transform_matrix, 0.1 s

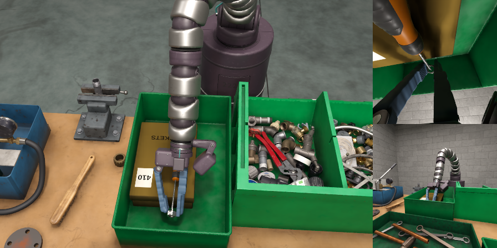R 725 -175 82, 66 -3 -75, 3 100 -1, 24. Camera 1275 -99 1127, -65 -5 -76, -7 100 -1
matrix: -0.749 0.030 0.662 0.725 0.016 1.000 -0.027 -0.175 -0.662 -0.009 -0.749 0.082; gripper: 0.024

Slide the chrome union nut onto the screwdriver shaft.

matrix: -0.756 0.021 0.654 0.714 0.015 1.000 -0.014 -0.174 -0.654 -0.001 -0.756 0.085; gripper: 0.000
